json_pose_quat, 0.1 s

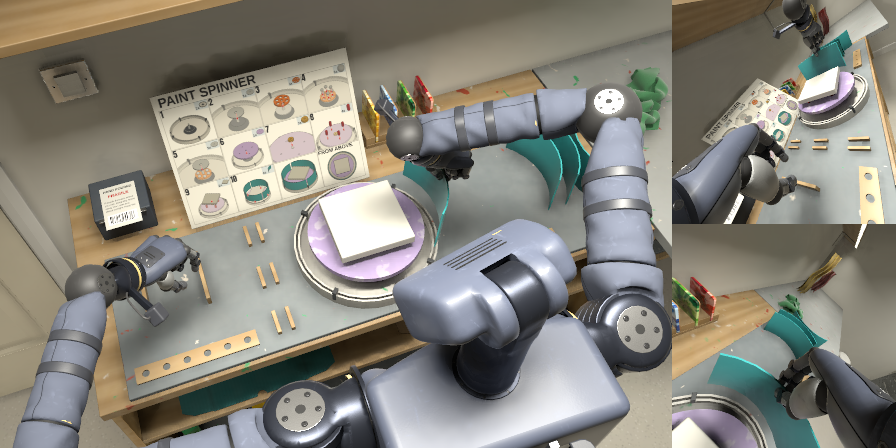R 535 -171 181, 4 -2 -100, 24 -97 3, 0, tips 18 45 122, 21 59 125, 5 54 121, -10 40 66, -21 39 60. L 458 347 190, 16 -19 -97, -62 74 -25, 10, tips 15 -30 124, 15 -66 126, 6 -44 74, -10 -40 66, -21 -39 60. Base. Camera -208 246 1199, 56 -15 -82, -30 -95 -3
{"right": {"position": [0.535, -0.171, 0.181], "rotation": [0.011, 0.992, 0.122, 0.021], "gripper": 0.000, "thumb": [0.018, 0.045, 0.122], "index": [0.021, 0.059, 0.125], "middle": [0.005, 0.054, 0.121], "ring": [-0.010, 0.040, 0.066], "little": [-0.021, 0.039, 0.060]}, "left": {"position": [0.458, 0.347, 0.190], "rotation": [0.043, -0.340, 0.932, -0.117], "gripper": 0.010, "thumb": [0.015, -0.030, 0.124], "index": [0.015, -0.066, 0.126], "middle": [0.006, -0.044, 0.074], "ring": [-0.010, -0.040, 0.066], "little": [-0.021, -0.039, 0.060]}, "base": [0.000, 0.000, 0.000]}

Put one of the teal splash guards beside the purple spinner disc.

{"right": {"position": [0.532, -0.161, 0.181], "rotation": [0.009, 0.992, 0.122, 0.020], "thumb": [0.018, 0.062, 0.113], "index": [0.021, 0.050, 0.121], "middle": [0.004, 0.048, 0.118]}, "left": {"position": [0.458, 0.346, 0.190], "gripper": 0.011}}
